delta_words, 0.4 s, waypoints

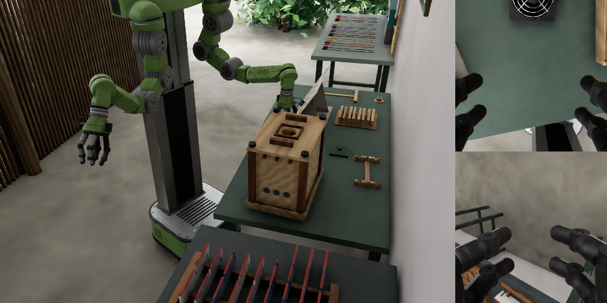R -487 734 1126, -16 82 -55, 22 57 79, 37, tips 18 -26 147, 18 27 146, -18 26 147, -18 -26 146. L 245 926 1703, 0 100 0, -58 0 -82, 96, tips 19 56 147, 18 -56 147, -18 -56 147, -18 56 147. Base. Camera 1085, -2 54 84, 100 4 0

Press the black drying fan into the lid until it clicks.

R down 1 tipaway 0 close 1t500500500i500501500m500500500r500501500 L right 6 down 8 near 3 tipaway 0 open 1t500500500i500500500m500500500r500500500 B500500500
